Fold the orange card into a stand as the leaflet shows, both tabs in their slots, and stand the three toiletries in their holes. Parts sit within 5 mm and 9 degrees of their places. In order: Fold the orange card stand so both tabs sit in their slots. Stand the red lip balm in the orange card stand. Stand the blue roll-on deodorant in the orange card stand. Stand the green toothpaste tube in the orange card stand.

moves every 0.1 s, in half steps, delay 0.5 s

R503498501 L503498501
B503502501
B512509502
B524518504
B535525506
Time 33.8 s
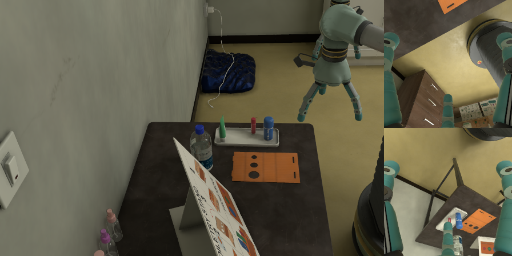C537 R612688592500600500492500400142t500418647i571541647m429541647e636642656 L578673487500600500508500600142t500582647i571459647m429459647e631620440

B542530508
B545533509
B544532508
L511490501 B538527507
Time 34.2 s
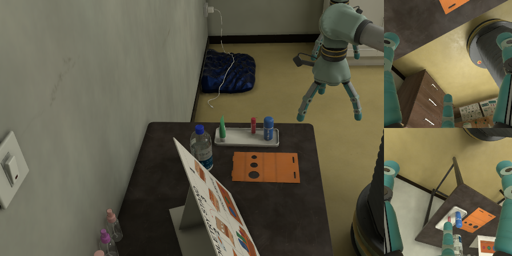C537 R608688589500600499492499400142t500418647i571541647m429541647e631642653 L575672485500600499508501600142t500582647i571459647m429459647e626620437

B529521506
B518513504
hold
hold
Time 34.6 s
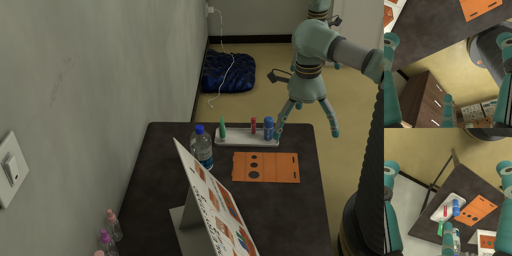C537 R586689574501600500495500400142t500418647i571541647m429541647e609642639 L555674468501600500505500600142t500582647i571459647m429459647e610620423

hold
hold
hold
hold
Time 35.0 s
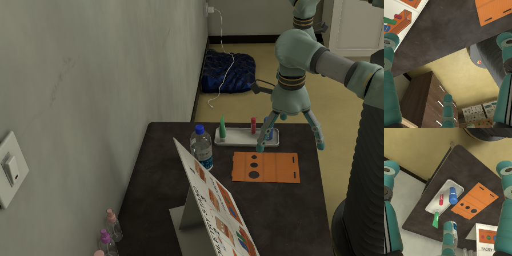C537 R577688567500600500496500400142t500418647i571541647m429541647e599642633 L548673461500600500504500600142t500582647i571459647m429459647e603620416

hold
hold
hold
hold
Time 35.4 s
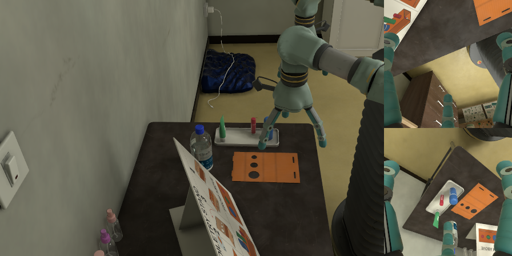C537 R578688568500600500496500400142t500418647i571541647m429541647e599642633 L549673462500600500504500600142t500582647i571459647m429459647e603620417

hold
hold
R502500499 L503500501
R503512501e499516498 L503510501e495516504
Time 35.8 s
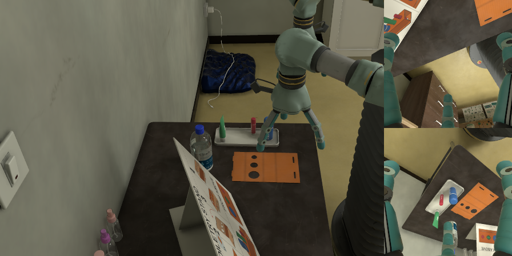C537 R578688567500600500496500400142t500418647i571541647m429541647e599642633 L549673462500600500504500600142t500582647i571459647m429459647e603620416

R503526501e499530498 L503526501e495530504
R503536501e499540498 L502536499e497540505
R503532501e499536498 L502532499e497536505
hold
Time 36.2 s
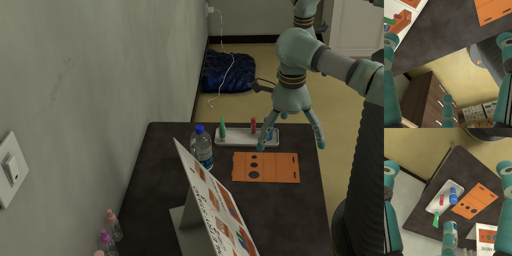C537 R577688567500600500496500400142t500418647i571541647m429541647e599642633 L548673462500600500504500600142t500582647i571459647m429459647e603620417

hold
hold
hold
hold
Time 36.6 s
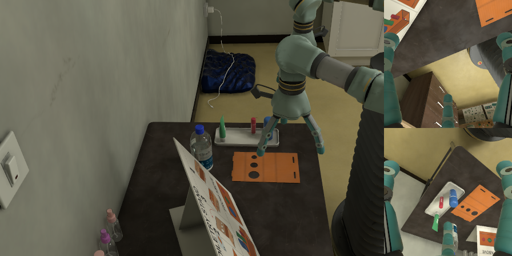C537 R578694567500600500496500400142t500418647i571541647m429541647e599648633 L548679462500600500504500600142t500582647i571459647m429459647e603626417

L503500501500498500500t500499500i499501500m501500500
L499502504503492501500t500491500i492505500m508505500
L498506507504484501500t500488500i490506500m510506500
L493516511509468501500t500489500i490505500m510506500
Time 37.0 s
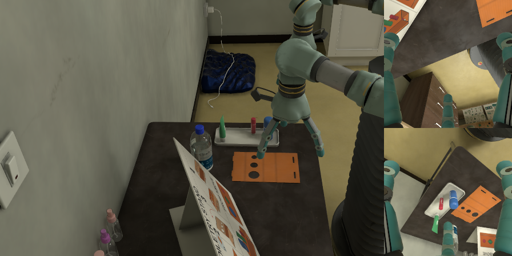C537 R578695567500600500496500400142t500418647i571541647m429541647e599648633 L549679462500600500504500600142t500582647i571459647m429459647e603627417

R502498499 L486524515511452503500t500492500i491505500m509505500
L481532519515436502500t500494500i490505500m510506500
L477536522519426500500t500495500i491506500m510505500
R503502495 L476540524523420499500t500495500i491506500m510505500
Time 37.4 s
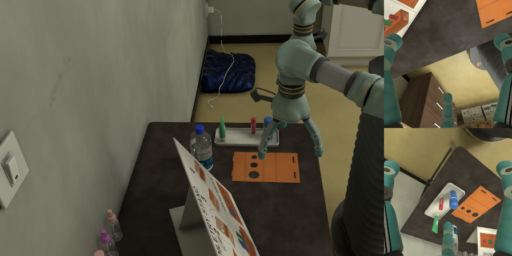C537 R578695567500600500496500400142t500418647i571541647m429541647e599648633 L548680462500600501500499600131t500574647i564464647m436463647e603627416

R503508484 L477542526525420499500t500493500i490506500m510506500
R504522465502500499500 L477542526524420497500t500492500i490505500m510506500
R504536446503500497500 L476542524525420494500t500492500i490505500m510506500
R503552424505500496500 L476542524526420490500t500492500i490506500m510506500
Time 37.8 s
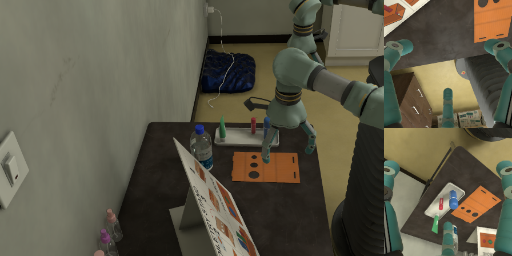C537 R578695567500600500496500400142t500418647i571541647m429541647e599648633 L545686465498600509466491594106t500564647i552470647m448470647e601634416

R504564405507500496500 L476542524527420487500t500492500i490506500m511506500
R506572391507498496500 L476542524529420485500t500491500i489506500m511506500
R507576387507500496500 L474542525529422485500t500489500i489506500m511507500
R507576389507500496500 L477542526530424482500t500488500i489506500m509506500
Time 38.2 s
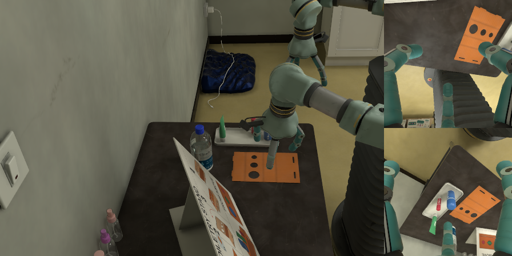C537 R578699561501600501496501400142t500418647i571541647m429541647e596651628 L540694471492597523423480560079t500554647i539477647m462478647e600644415

R507576389507500496500 L477540526531424480500t500487500i495503500m505503500
R505574389507498496500 L477540526533424477500t500487499i496503499m503502499
R506574391506500498500 L475540527534426475500t500496499i497502499m503501499
R506568400506500498500 L475542529533428473500t500494498i489507496m511506496
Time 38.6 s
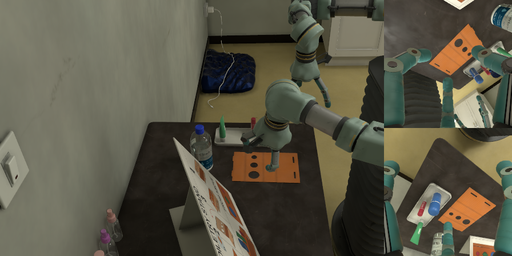C537 R578710545504600505496506400142t500418647i571541647m429541647e588658610 L535701474488594533404481520055t500543647i528484647m473484647e600654415

R506560412504500499500 L475542527535430470500t500497500i499500500m501500500
R505544436503498497500 L477542528536430468500t500497501m498499501
R503528457 L477542526537432465500t500497501
R502514479 L477542528537434463500t500495498i494504497m507504497
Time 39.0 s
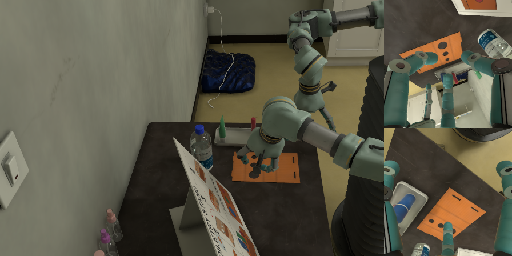C537 R579724525507599511497511401142t500418647i571541647m429541647e585666588 L531709479483588544404495473036t500529646i521488646m479488646e600663416

L475542527539436463500t500499500i501500500m499500500
L475542527538436461500
R503498501 L477542526539438458500
L477542526541440456500
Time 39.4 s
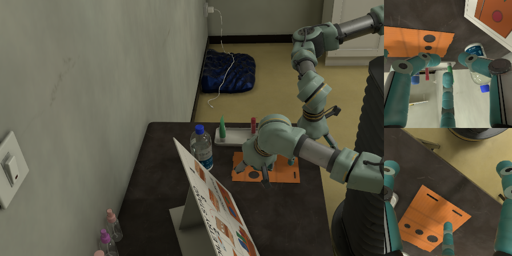C537 R579734511509599513498514401142t500418647i571541647m429541647e586671574 L525717484479581555429526435031t500525647i519488646m480489646e600673419

L477542526541442456500
L478538524537448459500
L481532521532456463500
L486524517525468473500
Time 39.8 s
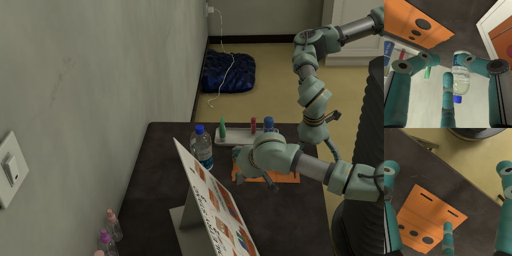C537 R579734511509599513498513401142t500418647i571541647m429541647e586672572 L521724489475574563462552424030t500524647i520489646m480489646e600683423

L492514513517478482500
L498508507510488491500
hold
hold
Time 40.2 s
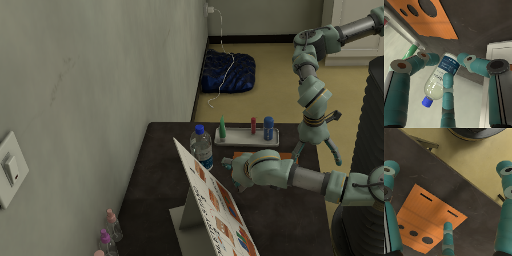C537 R579734511509599513498513401142t500418647i571541647m429541647e586672572 L517731493472565571502574433031t500524647i520489646m480489646e601691429

hold
L503496503500500500500
hold
R503494503
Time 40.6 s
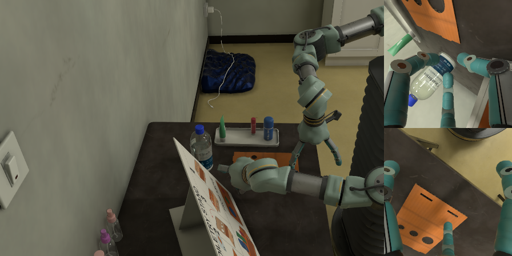C537 R579734511509599513498513401142t500418647i571541647m429541647e586672572 L515733494470561573515579440031t500524647i520489646m480489646e601693431

hold
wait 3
R503502501 L503502503
R503508503 L504508505
R503516503 L505516509
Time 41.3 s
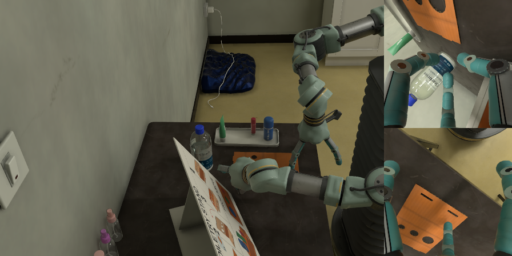C537 R579734511509599513498513401142t500418647i571541647m429541647e586672572 L515733494470561573515579440031t500524647i520489646m480489646e601693431

R503520503 L507520508
R503522503500502500500 L507522508
R505520503 L507520508
R505516503 L504514507
R503512501 L502508506
R501510502 L503506503
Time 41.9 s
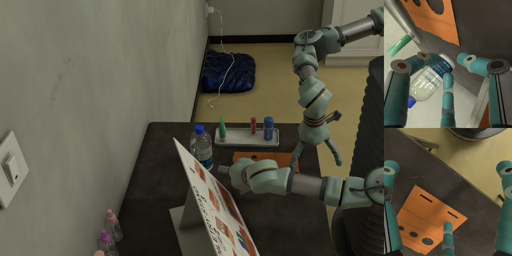C537 R580736511509599513498513401142t500418647i571541647m429541647e587673573 L515735495470561573515579440031t500524647i520489646m480489646e601695432

R501510502
R501510504
R503510503
Lt500504501
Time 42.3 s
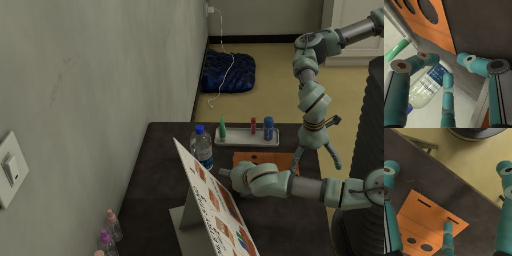C537 R580740511509599513497513401142t500418647i571541647m429541647e587676573 L516739496470561573515579440030t500523646i520489646m480489646e601696433

R503508503503500497500 L501502504t500504502
R501508504 Lt500505502
Rm502500501
Lt500506502
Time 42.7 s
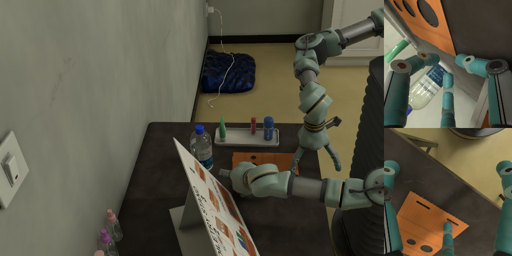C537 R580740511508599512497512401142t500418647i571541647m428541646e587676573 L516740496470561573515579440029t500522646i520489646m480489646e601696434

hold
L501494502500498500500t500507502
L501490502t500507503
Rm502501501 L500492506t500507502
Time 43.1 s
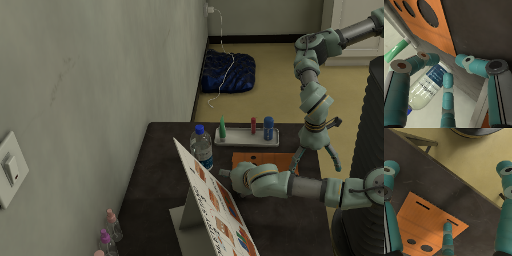C537 R580740511506599512497512401142t500418647i571541647m428541646e587677573 L516740496470561573515579440029t500521646i520489646m480489646e601696434

L501500510
L502502514t500504501
L504502513
L504496511
L503490510t500503501
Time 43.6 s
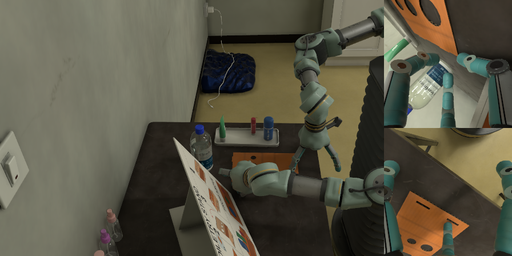C537 R580740511506599512497512401142t500418647i571541647m429541647e587677573 L516739497469561573516579440032t500525647i520489646m480489646e601696434

L502486508
L503484503t500501501
L502486499t500499500
Rm502500500 L501492496t500497499
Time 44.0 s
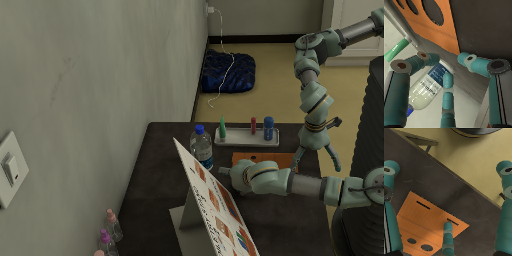C537 R580740511506599512497512401142t500418647i571541647m429541647e587677573 L516739498469562572516578440032t500525647i520489646m480489646e601696434

L500502494t500497499
L500510492t500497499
L503512495
L502510499
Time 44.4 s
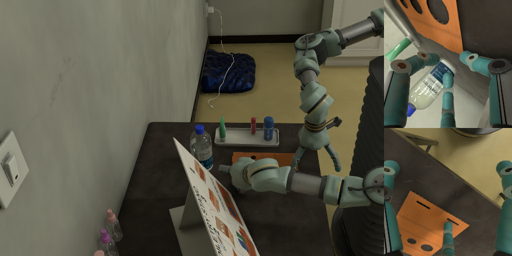C537 R580740511506599512497512401142t500418647i571541647m429541647e587677573 L516737498469562573516579440034t500528648i520489646m480489646e601696433

L502504508
L503500510
Rm501500501 L504498511
L504498511503500501500
